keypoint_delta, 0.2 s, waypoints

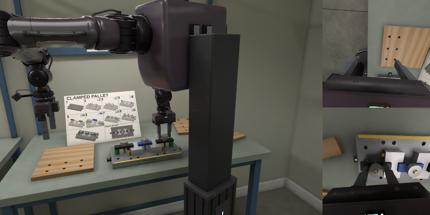R 6 432 1025, 0 100 0, -92 0 -38, 44. L -439 299 779, 0 100 0, -25 0 97, 102. Base. Camera 525, -1 27 96, 100 2 0

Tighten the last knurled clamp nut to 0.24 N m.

R500500500461500483541500517 L501500501499500499499500499 B500500500
